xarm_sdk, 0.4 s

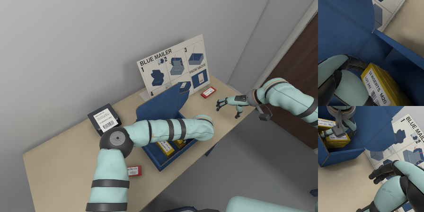R 502 -256 153, 0 0 -100, 68 73 0, 68, tips 13 -1 105, 18 79 106, 3 79 105. L 495 -32 54, -8 14 -99, -89 -46 0, 81, tips 13 16 101, 18 -92 102, 4 -92 105. Base. Camera 196 101 695, 59 -11 -80, -19 -98 -1
right.set_servo_cartesian([502.2, -255.5, 152.5, 180.0, -0.2, 137.2])
right.set_gripper_position(714)
right.move_thumb(12.5, -1.0, 104.6)
right.move_index(18.0, 79.3, 105.6)
right.move_middle(3.2, 79.3, 105.0)
left.set_servo_cartesian([495.2, -31.6, 53.5, 179.9, 9.1, -62.5])
left.set_gripper_position(850)
left.move_thumb(12.7, 16.3, 100.5)
left.move_index(17.6, -92.1, 102.5)
left.move_middle(3.9, -91.5, 104.6)
base.move(0.0, 0.0, 0.0)

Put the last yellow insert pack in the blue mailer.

right.set_servo_cartesian([502.0, -255.7, 152.6, 180.0, -0.2, 137.2])
right.set_gripper_position(716)
right.move_index(18.0, 79.0, 105.4)
right.move_middle(3.2, 79.5, 105.0)
left.set_servo_cartesian([495.8, -31.5, 54.7, 180.0, 9.2, -62.5])
left.move_thumb(12.5, 18.5, 99.6)
left.move_index(17.8, -93.7, 102.0)
left.move_middle(3.4, -93.1, 104.1)
base.move(0.0, 0.2, 0.0)
